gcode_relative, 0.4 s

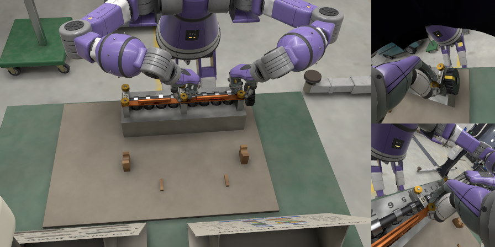R 427 -63 159, 0 -1 -100, -51 86 -1, 18, tips 14 31 124, 24 65 125, 6 64 124, -10 40 63. L 420 124 161, -1 -1 -100, 79 61 -1, 18, tips 17 -29 124, 24 -61 124, 6 -63 125, -10 -41 61. Base. Camera 1261 -134 1001, -65 6 -76, 8 100 1

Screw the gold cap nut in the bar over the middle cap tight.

T1 G91 G1 X-1.2 Y-0.5 Z0.3 A-0.2 B-0.3 C-44.6 S3.1
T1 M100 (thumb) 0.2 -2.8 1.3
T1 M100 (index) 0.0 1.1 1.0
T1 M100 (middle) 0.1 0.3 0.7
T1 M100 (ring) 0.0 0.0 -2.4
T2 G91 G1 X0.3 Y-1.2 Z0.3 A-0.1 B-0.3 C-38.0 S18.8
T2 M100 (thumb) 0.7 11.4 3.1
T2 M100 (index) 0.9 -3.0 0.8
T2 M100 (middle) 0.1 -4.9 1.5
T2 M100 (ring) 0.0 0.0 0.8
